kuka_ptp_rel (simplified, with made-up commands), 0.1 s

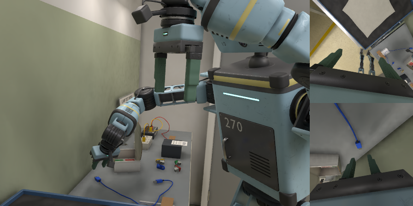R joints 94 43 -102 88 -127 92 -49, 531 -384 79, 12 -57 -81, 98 20 0, 36. L joints 131 29 -83 65 -77 116 -140, 538 234 486, 0 0 -100, 0 -100 0, 110. Torso joints 479. Base. Camera 792 676 542, -43 -89 -16, -90 43 5

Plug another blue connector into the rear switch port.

R: PTP_REL {A1 -1.25, A2 -0.33, A3 -0.63, A4 -0.84, A5 -1.37, A6 -1.43, A7 0.56}
R: GRIP(30.8)
L: PTP_REL {A1 0.01, A2 0.05, A3 0.01, A4 0.07, A5 0.01, A6 0.00, A7 0.03}
